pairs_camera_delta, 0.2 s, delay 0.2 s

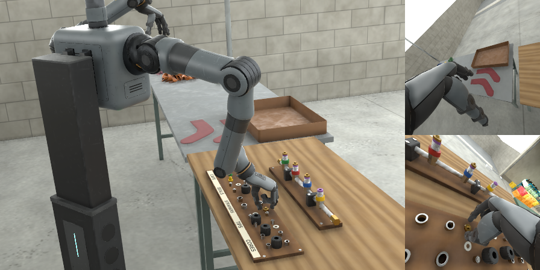R 215 240 1717, 7 94 33, 99 -2 -16, 13, tips 17 26 124, 25 67 125, 6 44 75, -13 40 67. L -196 -430 2168, 7 94 34, -61 31 -73, 96, tips 17 13 122, 29 -106 123, 6 -107 125, -18 -107 121. Base. Camera 841, -7 -94 -34

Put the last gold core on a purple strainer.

R: position x=+0 y=+8 z=+3 rotation rx=-0.2 ry=+0.1 rz=-0.3 grip=-13 thumb thumb_x=+0 thumb_y=+7 thumb_z=+0 index index_x=-1 index_y=-9 index_z=+0 middle middle_x=+0 middle_y=+0 middle_z=+0 ring ring_x=+0 ring_y=+0 ring_z=+0 | L: position x=+0 y=+0 z=+0 | base forward=+0 left=+0 turn_left=+0.0
